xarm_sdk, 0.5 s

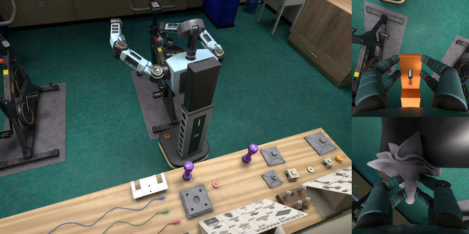R 631 -69 144, 33 -23 -91, -56 74 -39, 6, tips 18 -9 129, 19 14 130, -19 12 132, -19 -9 130. L 577 329 220, 0 -1 -100, -15 99 0, 38, tips 19 27 130, 19 -27 131, -19 -27 131, -19 28 131. Base. Camera -902 623 1206, 54 -31 -78, -44 -90 4
right.set_servo_cartesian([630.6, -69.0, 143.9, -157.1, 6.8, -140.1])
right.set_gripper_position(49)
right.move_thumb(18.3, -8.7, 129.3)
right.move_index(18.6, 14.0, 130.2)
right.move_middle(-18.6, 11.6, 132.0)
right.move_ring(-18.6, -9.4, 129.8)
left.set_servo_cartesian([577.5, 329.5, 219.8, -179.8, -0.3, -171.6])
left.set_gripper_position(293)
left.move_thumb(18.6, 27.2, 130.2)
left.move_index(18.6, -27.5, 130.6)
left.move_middle(-18.6, -26.9, 130.7)
left.move_ring(-18.6, 27.8, 130.8)
base.move(0.0, 0.0, 0.0)

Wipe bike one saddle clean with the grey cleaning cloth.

right.set_servo_cartesian([693.3, -132.3, 160.3, -155.2, 23.3, -138.1])
right.set_gripper_position(0)
right.move_thumb(18.8, 11.0, 118.3)
right.move_index(18.6, -22.1, 109.1)
right.move_middle(-18.6, -25.3, 106.9)
right.move_ring(-18.6, 20.8, 109.4)
left.set_servo_cartesian([571.0, 333.0, 224.3, -179.5, 0.3, -171.5])
left.set_gripper_position(180)
left.move_thumb(18.6, 9.0, 125.1)
left.move_index(18.6, 5.6, 116.4)
left.move_middle(-18.6, 6.4, 116.4)
left.move_ring(-18.6, -6.7, 115.3)
base.move(-0.4, 0.1, 0.0)
